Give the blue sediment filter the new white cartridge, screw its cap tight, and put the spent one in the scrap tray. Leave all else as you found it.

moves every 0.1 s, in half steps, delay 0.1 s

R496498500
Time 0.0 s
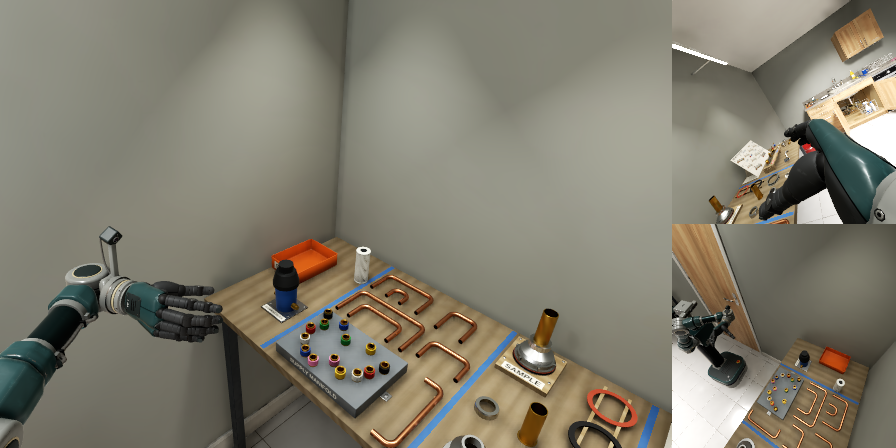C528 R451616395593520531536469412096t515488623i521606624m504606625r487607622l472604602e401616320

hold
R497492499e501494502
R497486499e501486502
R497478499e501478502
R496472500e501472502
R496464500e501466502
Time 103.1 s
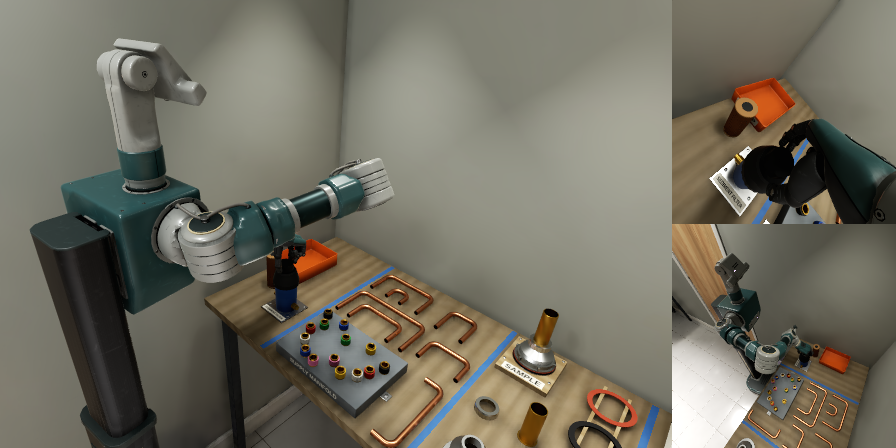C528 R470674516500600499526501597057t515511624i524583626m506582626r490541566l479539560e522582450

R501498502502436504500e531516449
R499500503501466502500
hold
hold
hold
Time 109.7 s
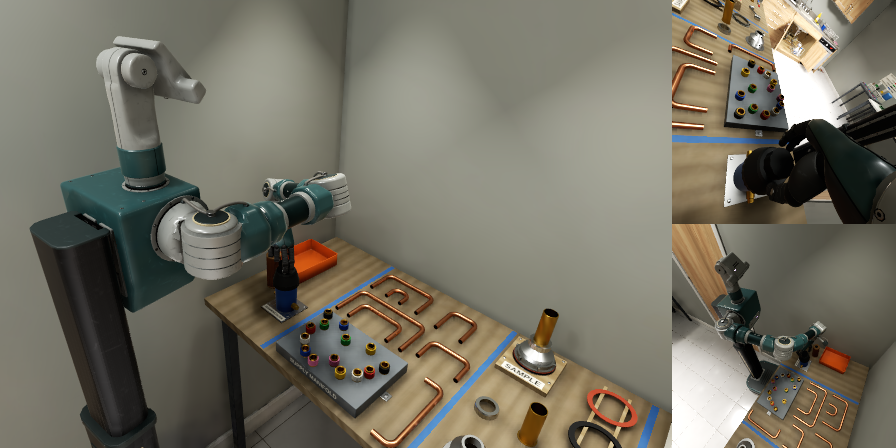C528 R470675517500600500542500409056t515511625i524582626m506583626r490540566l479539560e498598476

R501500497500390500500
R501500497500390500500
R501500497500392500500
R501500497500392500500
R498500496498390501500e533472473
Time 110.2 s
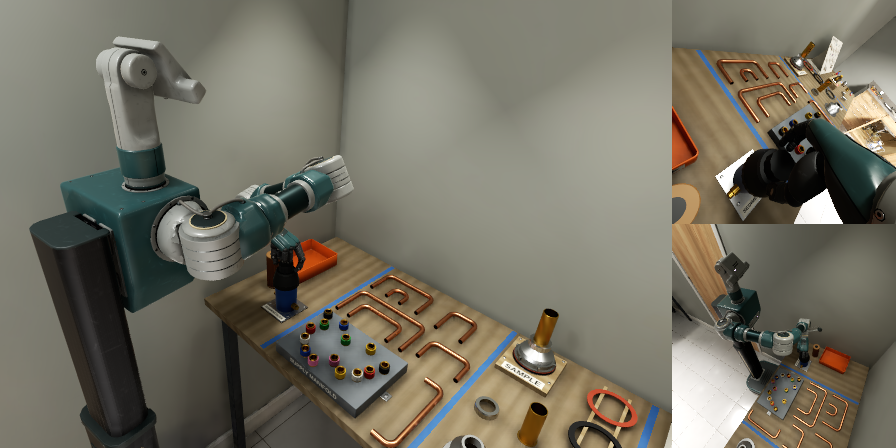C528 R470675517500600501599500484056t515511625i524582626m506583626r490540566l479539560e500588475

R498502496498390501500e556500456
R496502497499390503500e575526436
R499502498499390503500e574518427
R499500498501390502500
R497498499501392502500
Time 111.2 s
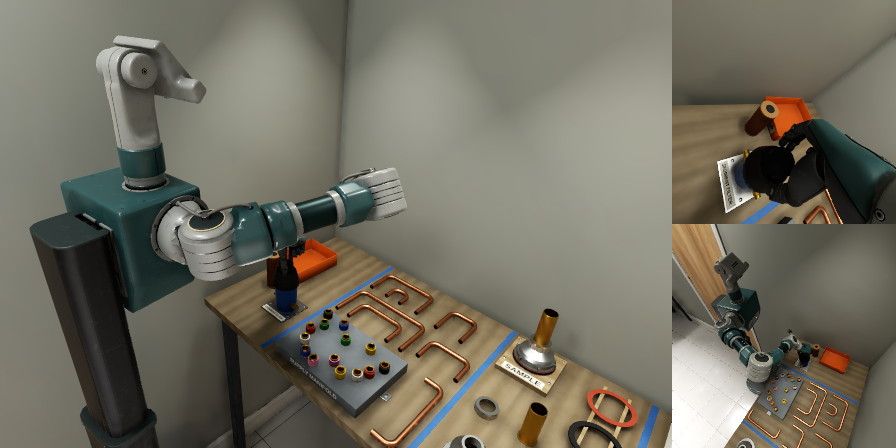C528 R470675516500600500492500600056t515511625i524582626m506583626r490540566l479539560e526585444

R499498503
R496500500500498500500
hold
R497500499
Rt500503500i500498500m500497500
Rt500505500i500495500m500495500
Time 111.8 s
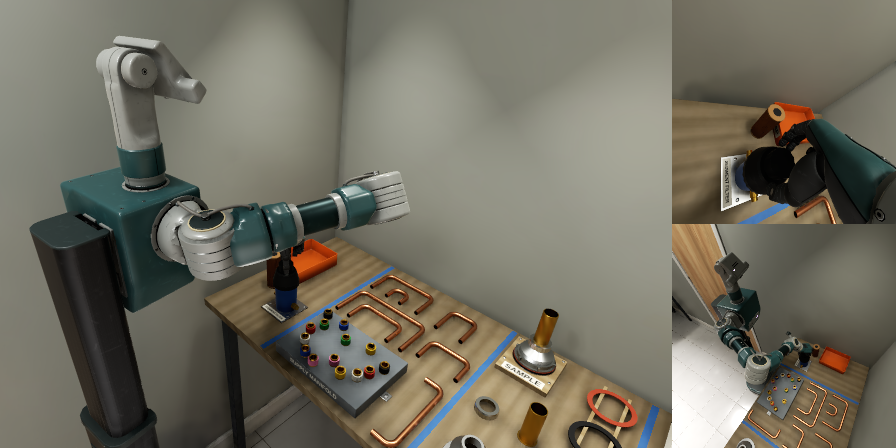C528 R470675517500600500487500599056t515512625i524582626m506582626r490540566l479539560e526585443

Rm500495500
R497500499500502500500t500504500i500495500m500494500
Rt500504500i500494500m500494500
Rt500504500i500494500m500494500
R497500499500504500500t500504500i500494500m500499500
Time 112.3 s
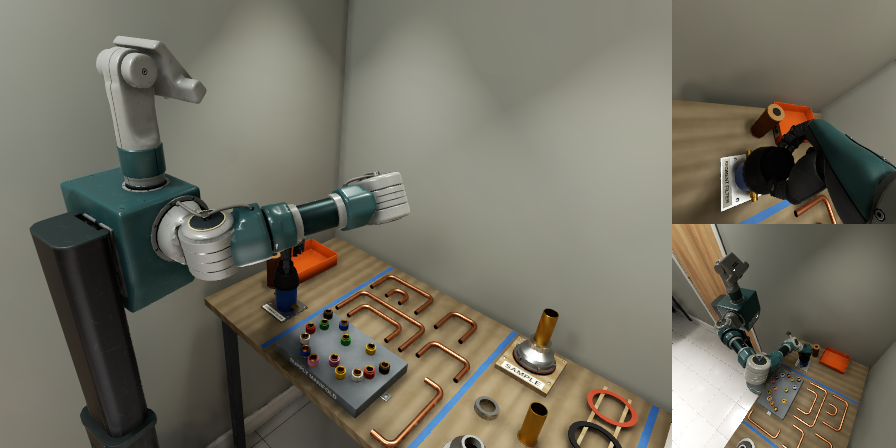C528 R470675517500600500487500599042t515518625i524575626m506575626r490540566l479539560e526585443

R496500497500522500500t500501499i500498499m500498499
R496500497499546498500t501518496i499490498m500491497r500500499l500500499
R496502497498576496500t503535489i498482495m499481493r500500497l500500497
R497502499500598496500t505544482i497475493m499475490l501500497
R499500498500610496500t504537487i497479494m499479492r500500497l501501497
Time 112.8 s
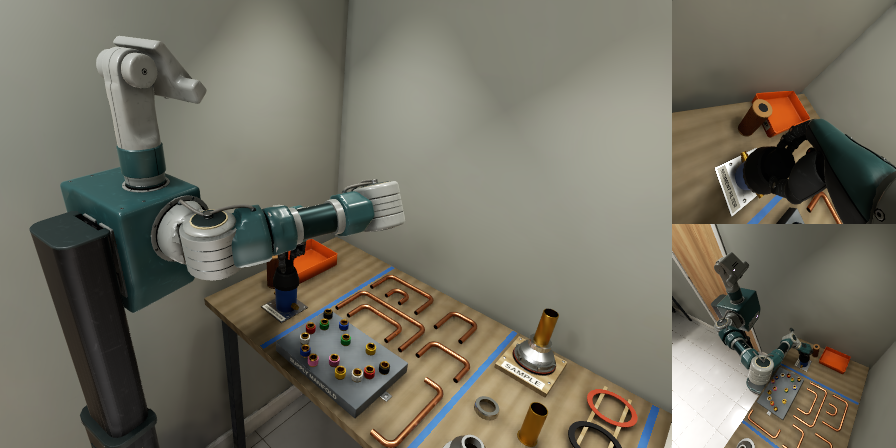C528 R470675517499600500536500593037t515521624i525573625m506574625r490540564l479539557e524593449

R500500500500612496500t504534488i497481495m499480493r500500497l501501497
R500500500500614496500t504539485i496479494m499478492
R500500500500614496500t504535488i497481495m500481493r500500497l500500498
R499498498498612496500t504539485i497479494m500479492r500501497l500500498e441528560
R499498498498612496500t504535488i498481495m500481493l500500498e440488560
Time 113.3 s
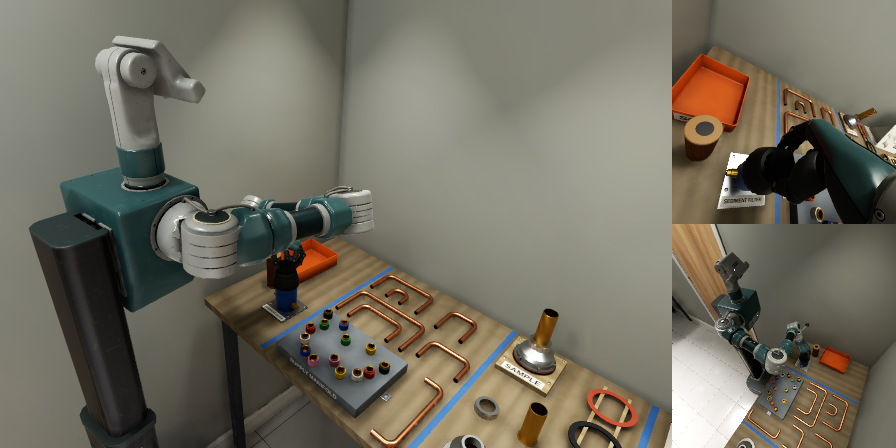C528 R470675517499600500598501520037t516521624i524572625m507573625r490540559l479540554e510604466

R500498500500612496500t503531490i497483496m499483494r500501497l500501498e440454558
R500496500502614495500r500501498l500501498e445454549
R500496500501614497500t503533488i497482495m499482493e460472531
R500496500501610497500t504537486i497480494m499480492r500501499l500501499e472490520
R497494499501590497500t505536487r500501499
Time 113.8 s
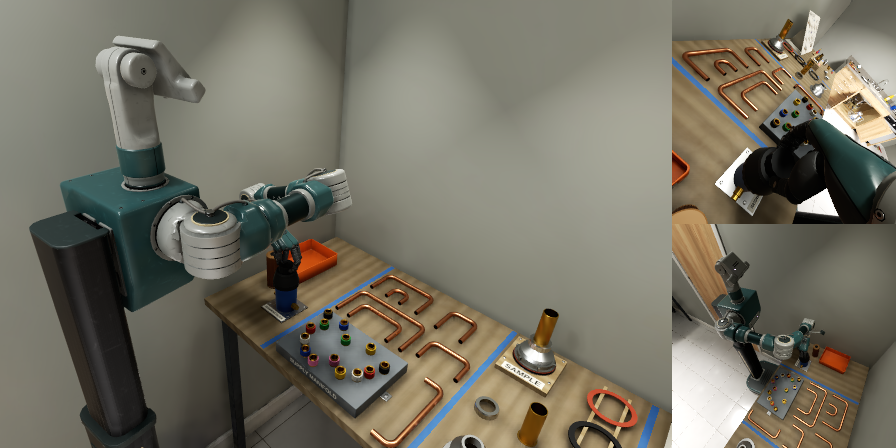C528 R470676517500600500571500429037t512521624i524572625m506574626r490541557l478541551e498597476

R496494497499570498500t508537486m499479492
R495494498500558500500t511541483i497479493m499476490r499502499
R493494499500556500500t513543482i497478493m499475490
R493494499500558500500t514543482m499474489
R493494499500558500500t516542482
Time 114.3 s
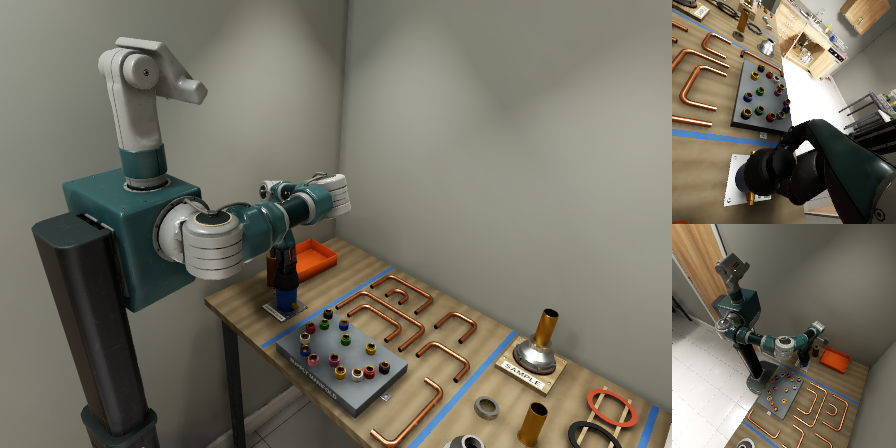C528 R471676517501600500523500403035t505523623i526570625m505574626r490543556l478542551e499601475

R490494499501558502500t520542482
R488492500501556502500t524542482
R487492501501540502500t528542482i494481493
Rt531542481m499473488
hold
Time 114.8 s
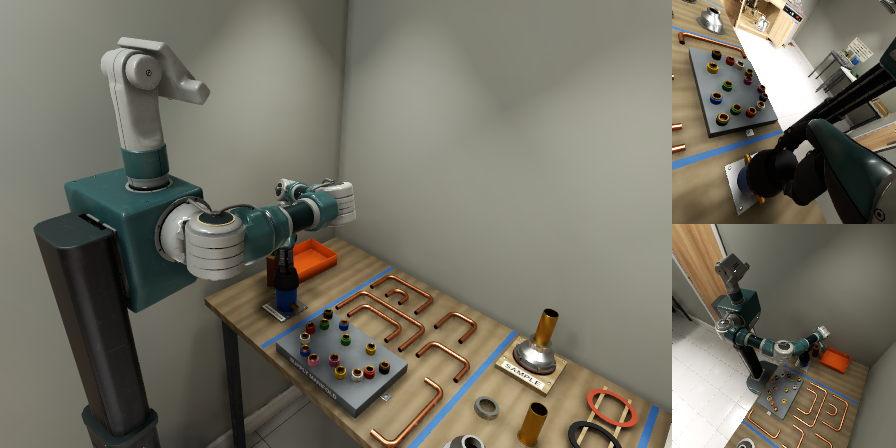C528 R472676516501600499490499400031t496525621i527566625m507575626r489543556l478542551e502603473

hold
R483492502502502504500t522533490i494485494m498478492
R483492502502496504500t510511499i497495499m499492498
R484492500502490504500t500499500i500501500m499500500
R484492500504488503500t500498500i500501500m500501500
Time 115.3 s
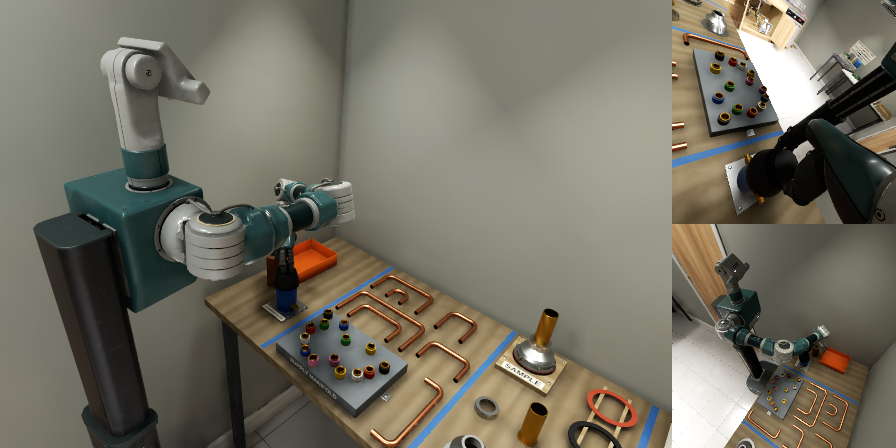C528 R472676516501600499496499400033t497524621i528568625m507576626r489543556l478542551e501603474

R487494501502486504500t499498500i499501500m500501500
R492498502501486502500t499498499i499499499m500502499
R496498502501484502500t502493500i498501499m500505499r500499501l500499501
R498492501503476501500t510489502i497507499m500510500e496484505
R497484499503462501500t514486503i494514499m500514500r500498506l501498505
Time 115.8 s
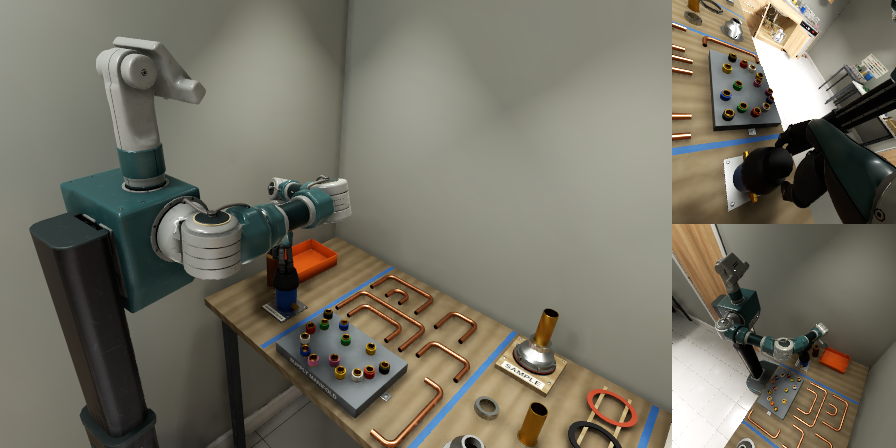C528 R470675517500600500511500401046t499517621i528575625m507582625r490542556l478541551e500601475

R497478499500446500500t513486502i495519499m500514500r500499504l501499503
R497476499499430498500t509491502i497511501m500507500r500499507l501499506e486460512
R496472502499422498500t505496501i499503501m500501500e482442512
R494474506499418498500i500498501m499497500r500499505l501499504e481440511
R493480508498416496500t502500500m499496500r500500502l500500502
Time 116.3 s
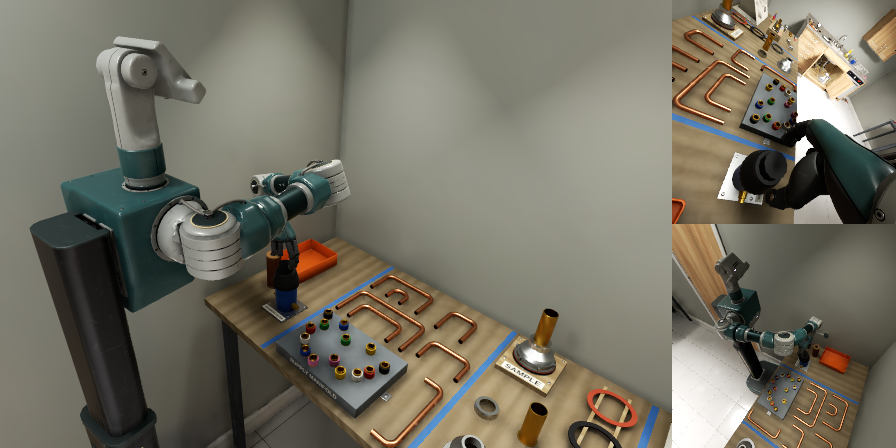C528 R470669518501600500565500424072t514504624i523590626m507592625r490541564l479539558e497589477

R492484514497416495500t501500500
R489488517496418493500m500498500r500500501
R488490520496418493500
R486492521496418493500l501500500e496480500
R485492522493418492500
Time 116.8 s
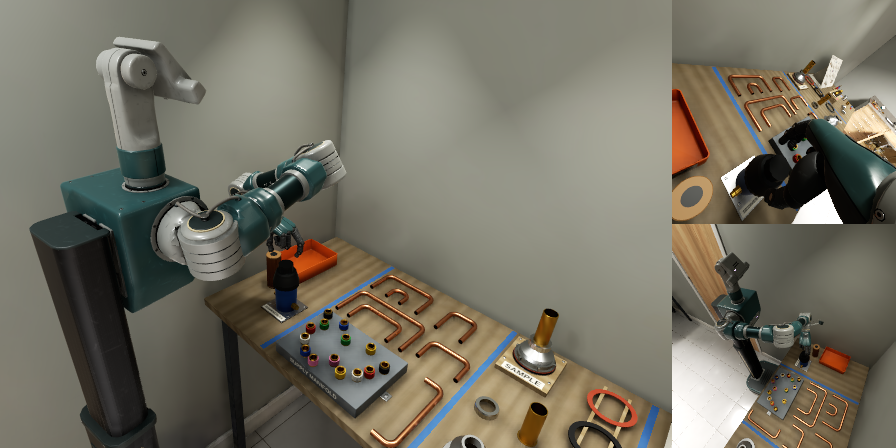C528 R467665522507600500599494489071t515504624i523590626m506589625r490540566l478539559e494581478

R484496525493418492500
R482498530491418491500e502482495
R482502533490418490500e516506491
R480504534488418491500e527524487
R479504532488418491500e533528484
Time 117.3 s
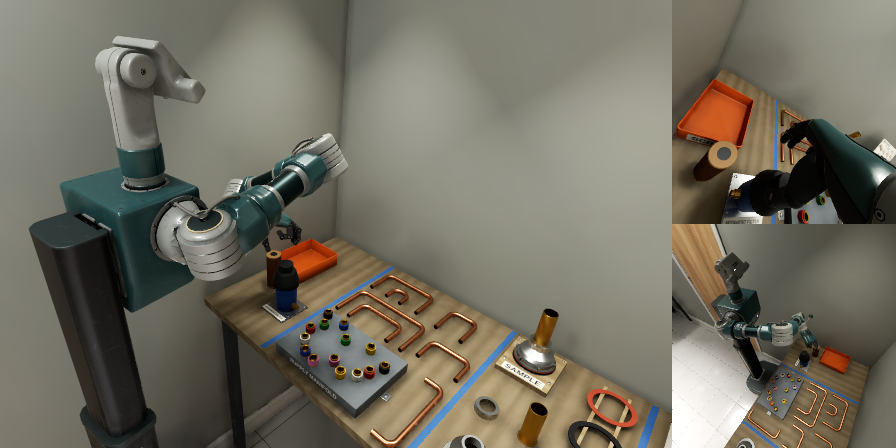C528 R463665531516599499580488558071t515504624i523590626m506589625r490540566l479539559e496580476

R480506534488420491500e524506485
R477512533488420491500e524510485
R476520536487420489500e521522488
R478530535484422488500e518520490
R480538534485430490500e511532496
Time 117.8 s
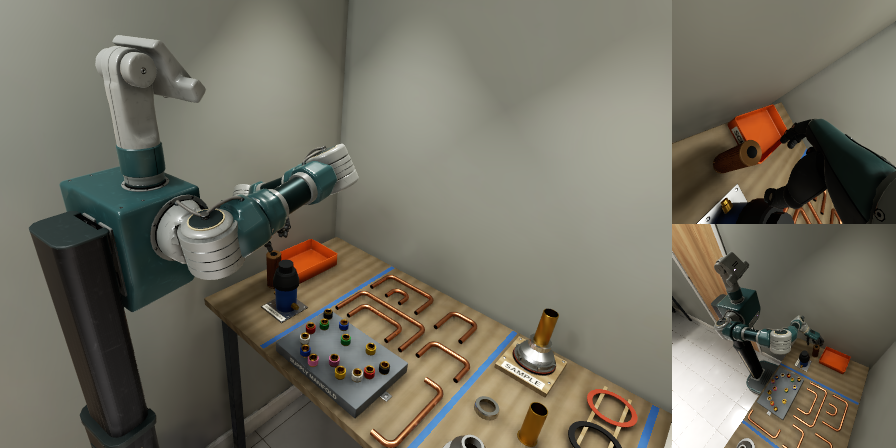C528 R459669540526596502521492597071t515504624i523590626m506589625r490540566l479539559e501583473

R482538530486442492500e508534498
R486530521490458494500e503526501
R491520512494474497500e501524502
R494508506497488499500e505514497
R496504502500496500500e502510499
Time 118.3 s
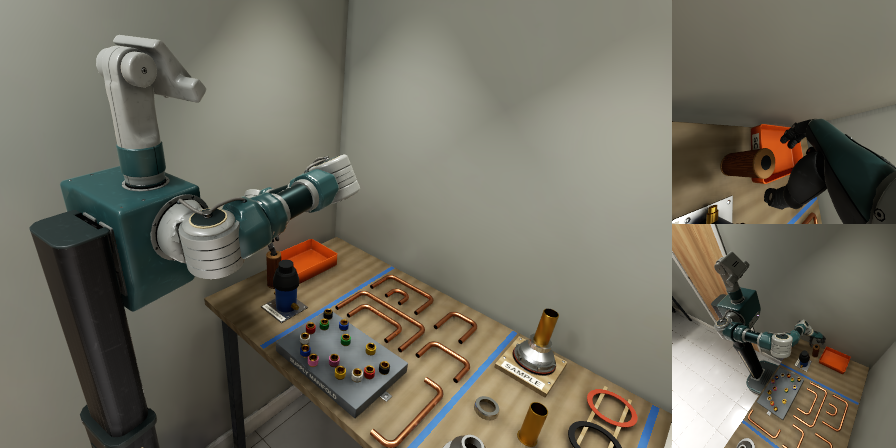C528 R456675545531595504487500599071t515504624i523590626m506589625r490540566l479539559e503589473

Re500506500
hold
hold
R497506499
R497514499
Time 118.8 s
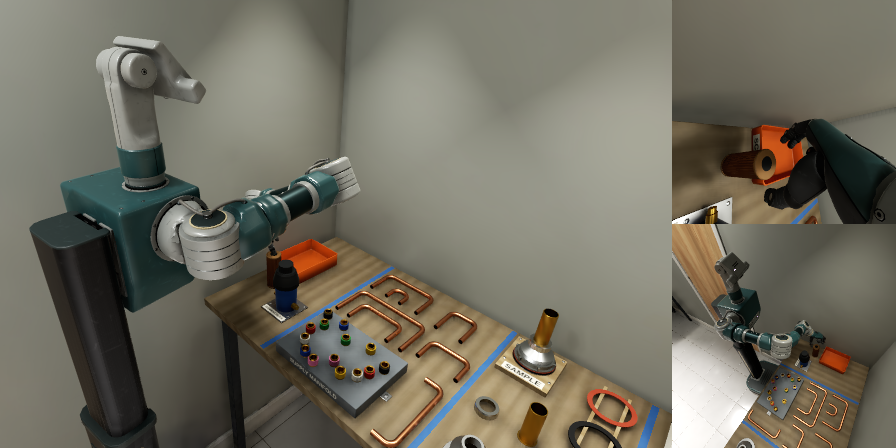C528 R456676545531595504487500599071t515504624i523590626m506589625r490540566l479539559e503590473

R497524499
R498532501
R500538500
R500536500
R496528497
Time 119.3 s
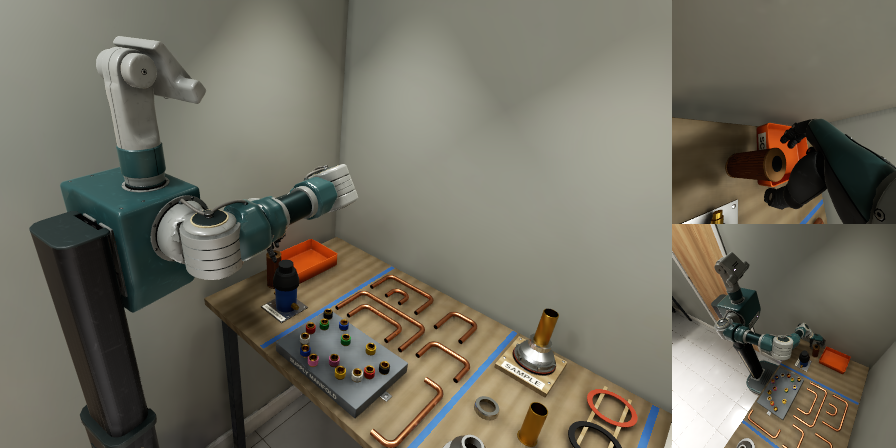C528 R456684545531595504487500599071t515504624i523590626m506589625r490540566l479539559e502596474

R497518499e503528496
hold
hold
R497500499
hold
hold
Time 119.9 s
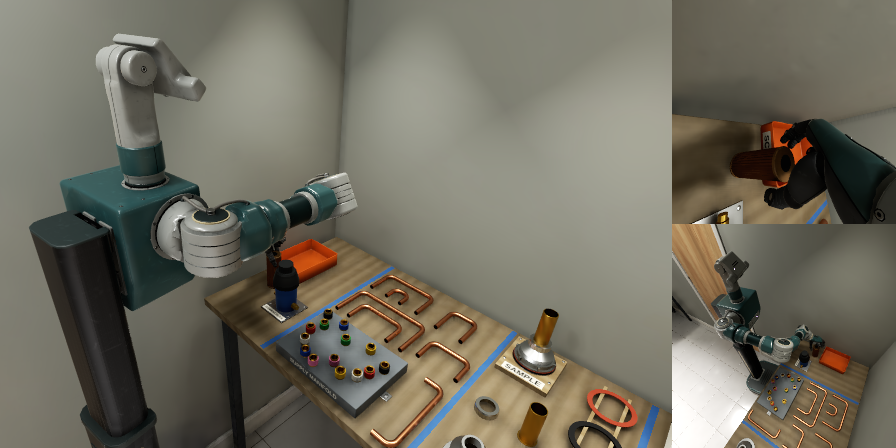C528 R456687545531595504487500599071t515504624i523590626m506589625r490540566l479539559e502599473

hold
R497498499
hold
hold
R497498499
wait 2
Rt500505500i500496500m500495500
hold
Ri500496500m500495500
Rt500504500i500496500m500495500
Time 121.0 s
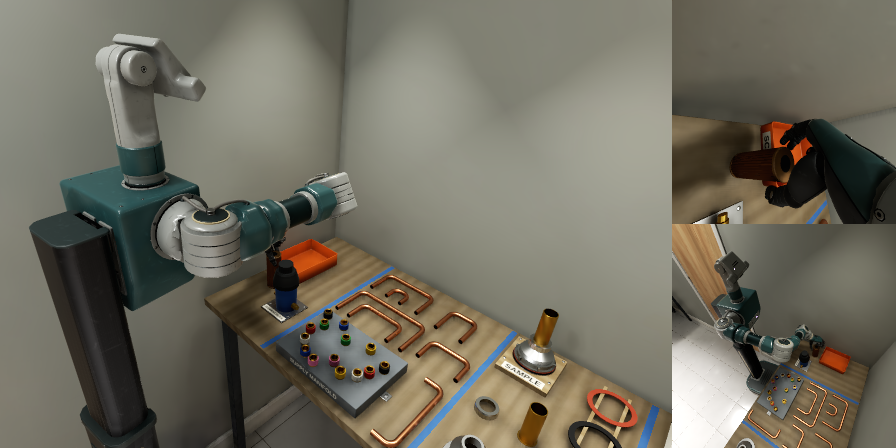C528 R456686545531595504487500599062t515508624i523586626m506585625r490540566l479539559e502599473

Rt500504500i500496500m500495500
Rt500504500i500496500m500495500
Rt500504500i500495500m500495500
Rt500504500i500495500m500495500
Rt500504500i500495500m500495500
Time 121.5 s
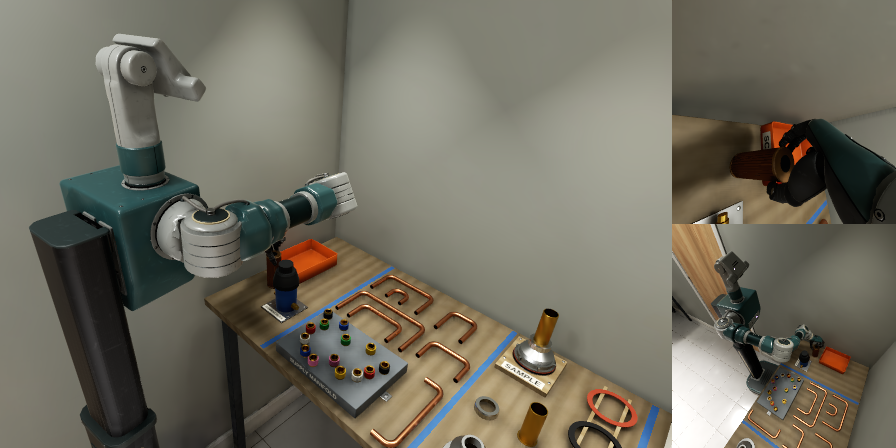C528 R456686545531595504487500599050t515514624i523579626m506577625r490540566l479539559e502599473

Rt500504500i500495500m500495500
Rt500499500i500495500m500498500
Rt500501500i500499500
Rt501512498i500496499m500495498r500500498l500500499
Rt502524496i499491498m500490497r500500497l500500497
Rt503531493i499486497m500487496
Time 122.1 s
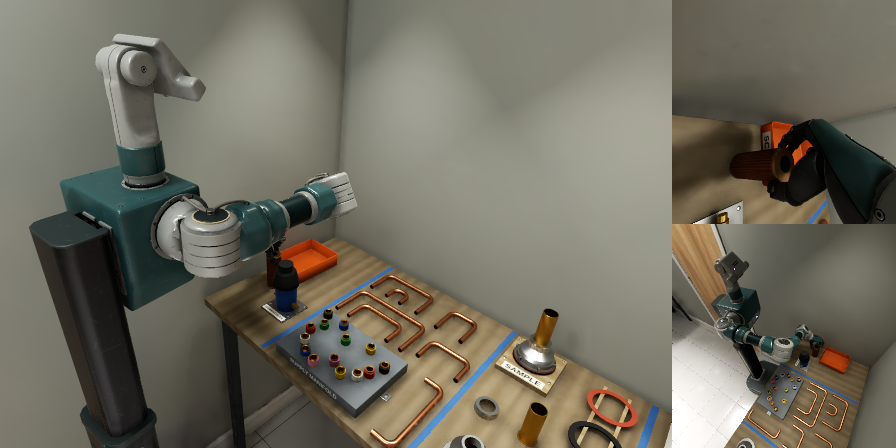C528 R456686545531595504487500599044t515516624i524575625m506574625r490540565l479539558e502599473

Rt502529493m500487496r500500497
R497496499t502529493i498484497m500485496r500500497l501501498
R497490499i498484497l501501498
R498476501r500500497l501501498
R499458503l500500498
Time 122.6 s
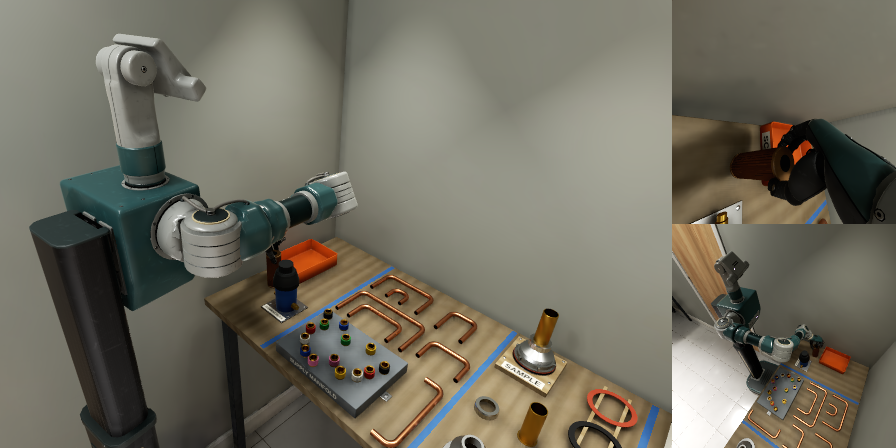C528 R456685545531595504487500599043t515517624i524575625m506573625r490540561l479540555e502598473

R504440507500502500500r500501497l500500498
R509430513500504500500
R516430525500506500500r500501498l500501498
R527440540500506500500
R540458556500508500500r500501498
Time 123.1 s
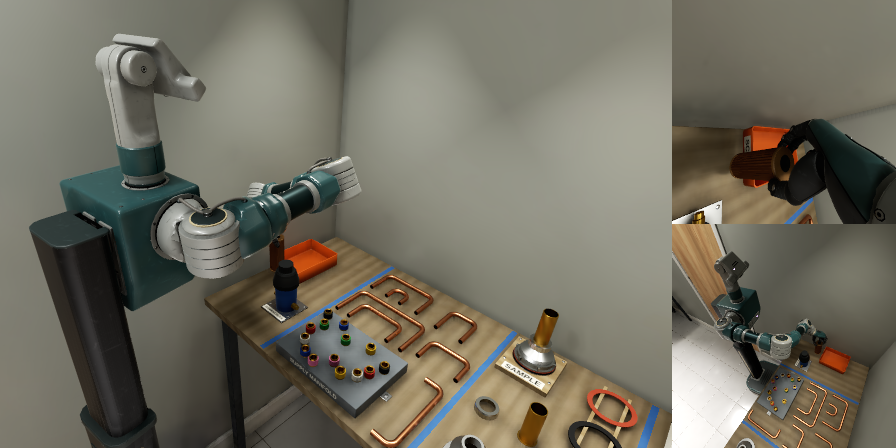C528 R461669551531595503491500600043t515517624i524575625m506573625r490541557l478541552e503587472

R549476569500510500500
R555492575502510499500
R555500575502508499500
R550504566502508499500
R540506556502506499500
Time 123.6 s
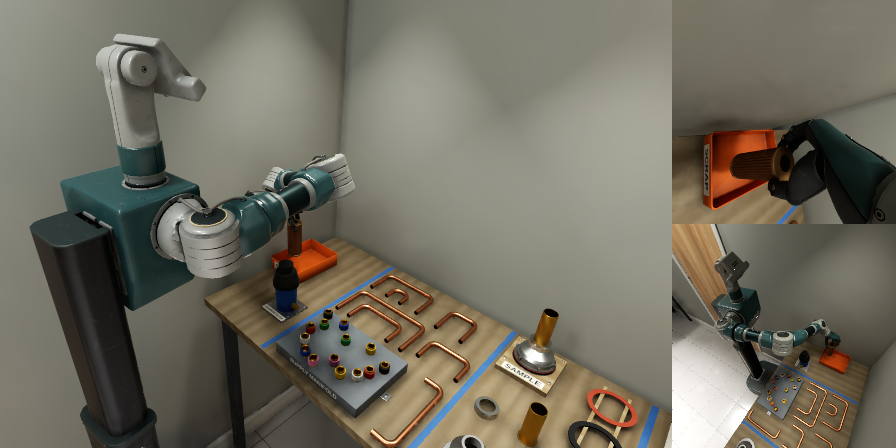C528 R475667569531595500499501600043t515517624i524575625m506573625r490542556l478541551e498590476

R529506541502504499500
R519504526
R509500513
hold
hold
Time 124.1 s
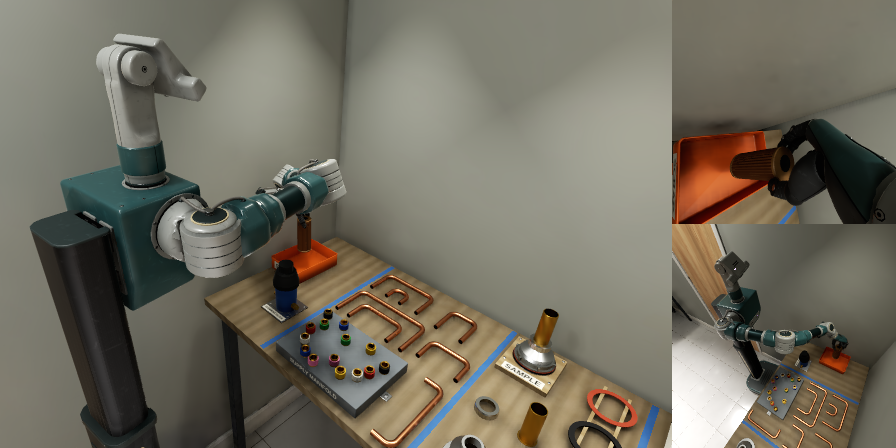C528 R480668575531595500501500600043t515517624i524575625m506573625r490542556l478541551e495593478

hold
R497508499
R497520499
R497540499
R497552499e496558497
R496558497e497572495
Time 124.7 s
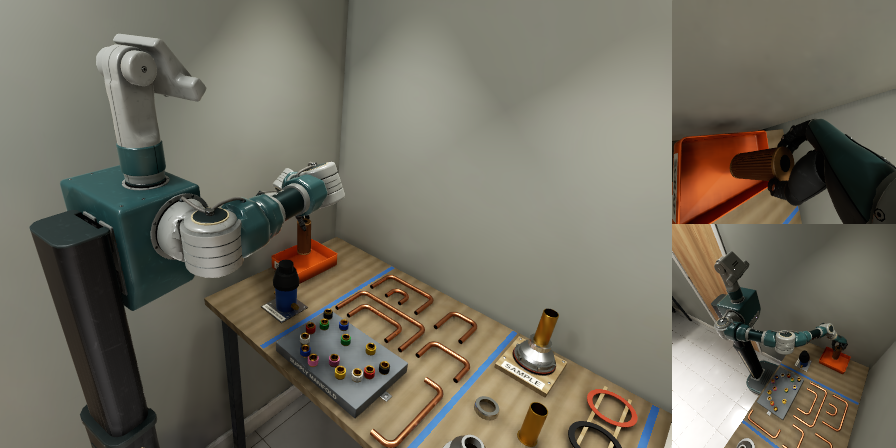C528 R480674575531595500501500600043t515517624i524575625m506573625r490542556l478541551e494599479

R498552496e493566499
R497538499e491546496
R495528498e493536495
R495518498e494528497
R497510499e495520496
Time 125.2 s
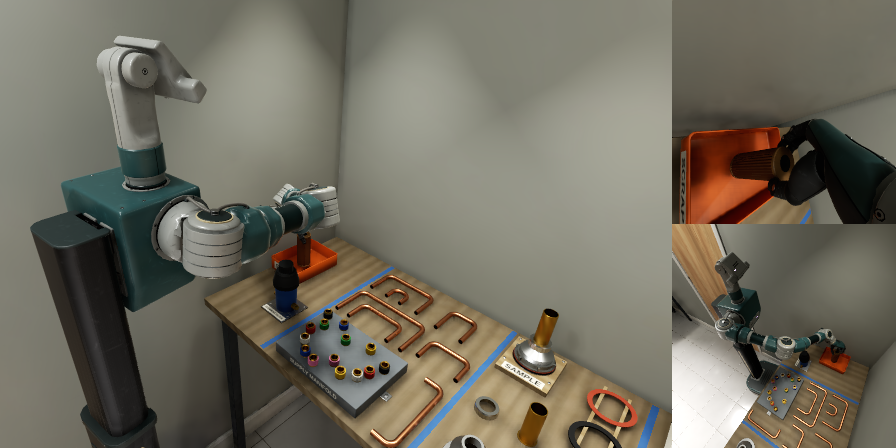C528 R480685575531595499501500600043t515517624i524575625m506573625r490542556l478541551e493611478

R499504498
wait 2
Rt503530492r500501499l500501499
Rt502523495i499489498m500489497
R497498499t501508499i499496499m500496499r499500500l501500500
Rt500499500i500501500m500501500r500499501l500499501
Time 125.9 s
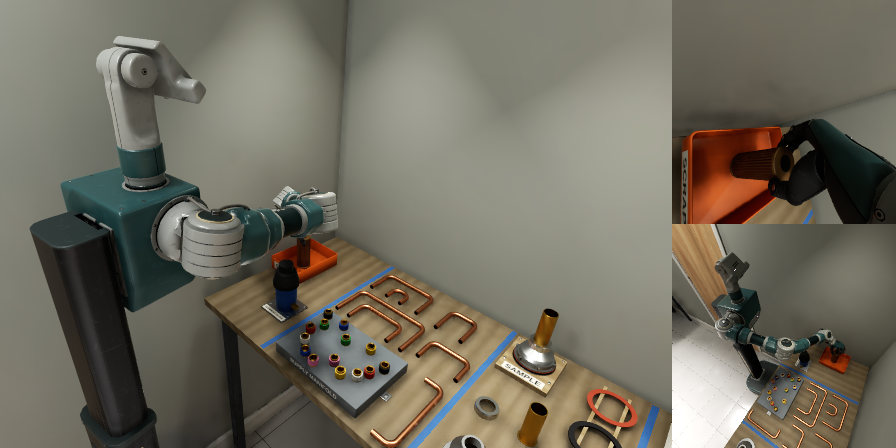C528 R480686575532595499501500600046t515515624i524576625m506575626r490542556l478541551e493612477

Rt500499500i500501500m500501500
Rt500499500i500502500m500502500
Rt500498500i500502500m500502500
R498496496t500495500i500506500m500507500r500500501l501500501
R498490496t500491500i500510500m500512500r500500503l501498503
R499482498t500487500i500514500m500515500r500499503l501498503
R499470498t500489500i500512500m500513500r500499507l500499505
R499458498
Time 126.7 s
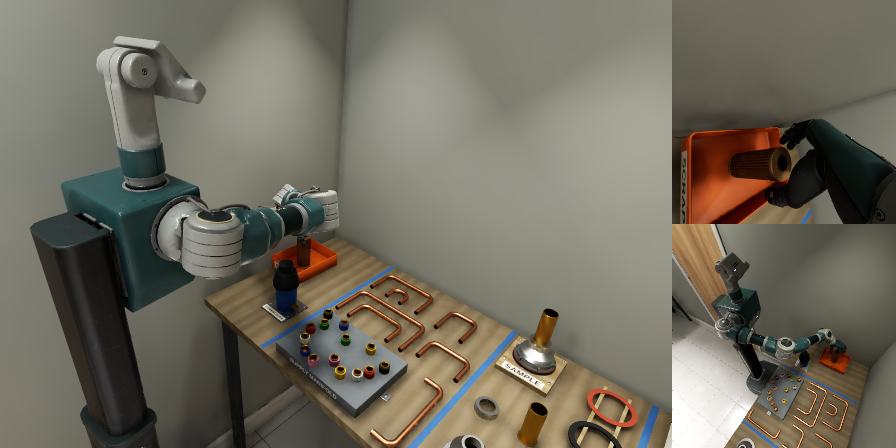C528 R480683575532595499501500600075t515502625i524592626m506591626r490541561l478539555e494610477

R499446494l500500503
R502440487r500500502
R506440474l501500502
R515444460r500500501
R519448446
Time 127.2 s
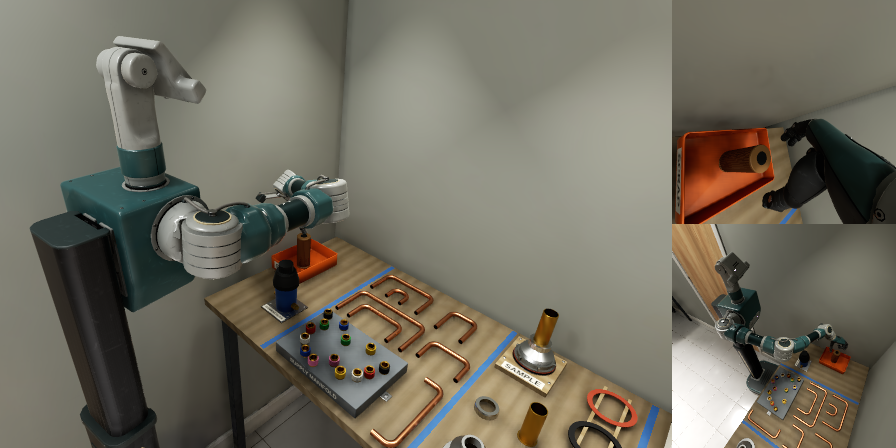C528 R481669571532595500501500600081t515499624i524594626m506595626r490540565l479539559e502601473

R523452437
R521458438498500501500
R519464446
R514474463
R505484477
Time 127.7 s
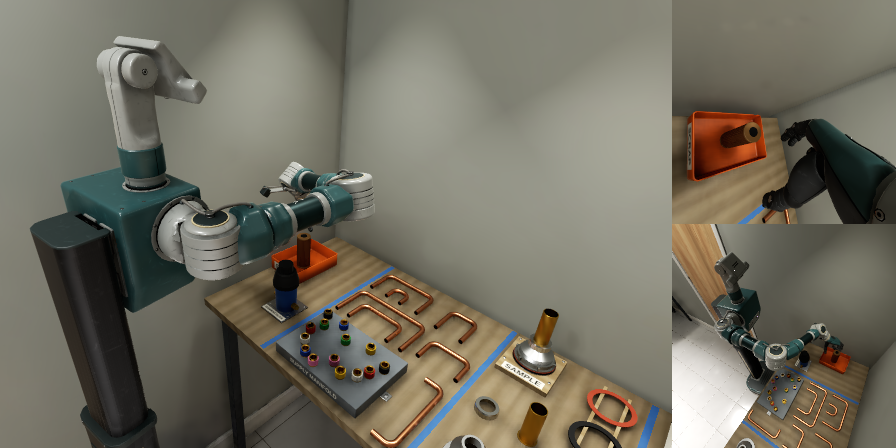C528 R487658557531595500501499600081t515499624i524594626m506595626r490540566l479539559e514593463

R500492488
hold
hold
hold
hold
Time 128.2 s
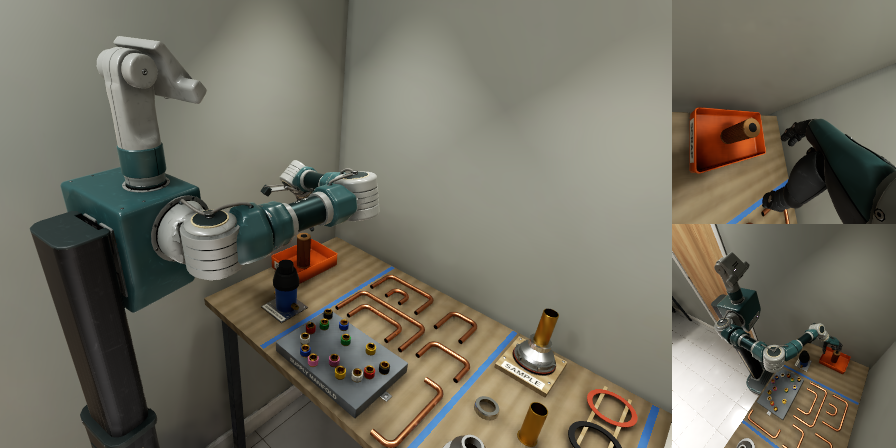C528 R488657556531595500501500600081t515499624i524594626m506595626r490540566l479539559e515592462

hold
hold
hold
hold
hold
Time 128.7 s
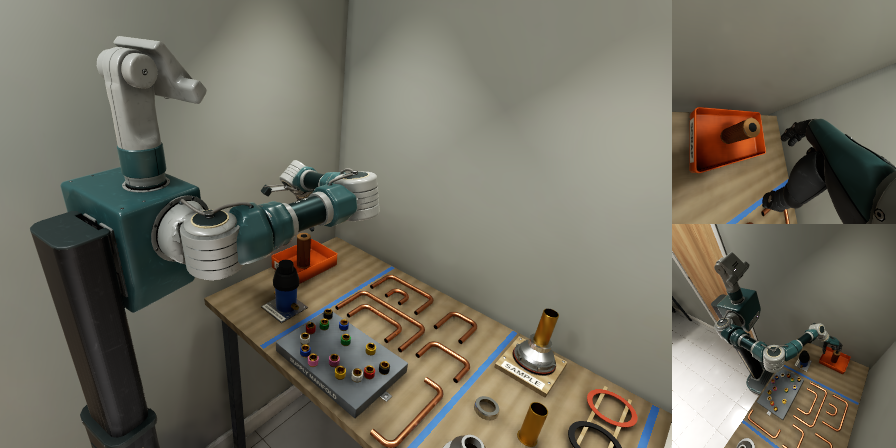C528 R488657556531595500501500600081t515499624i524594626m506595626r490540566l479539559e515592462

done
